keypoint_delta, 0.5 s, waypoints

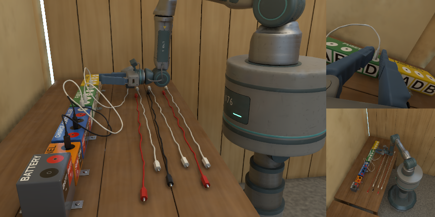R -256 284 1173, -98 -4 -21, -21 -5 98, 17. Base. Camera 1160, 0 34 94, 100 0 0

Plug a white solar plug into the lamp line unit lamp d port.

R553411606558609446529584426 B500500500
